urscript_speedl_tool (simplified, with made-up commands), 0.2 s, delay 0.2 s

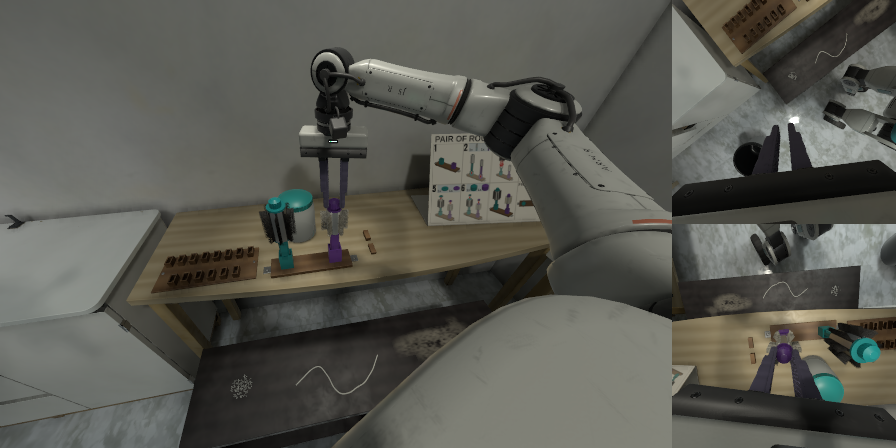R -4 311 453, 0 100 0, -100 0 5, 26. L -434 256 62, 3 100 10, 95 0 -32, 15. Base. Head -35 40. Camera 524, 0 64 77, 100 0 0

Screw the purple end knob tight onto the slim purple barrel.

right: speedl(in_tool([0.000, 0.000, 0.002, 0.01, 0.00, 1.89]), a=5)
right: rq_move(223)
left: speedl(in_tool([0.000, 0.000, 0.000, 0.00, 0.00, 0.00]), a=5)
left: rq_move(224)
set_base([0.000, 0.000, 0.00])
set_head([0.00, 0.00])
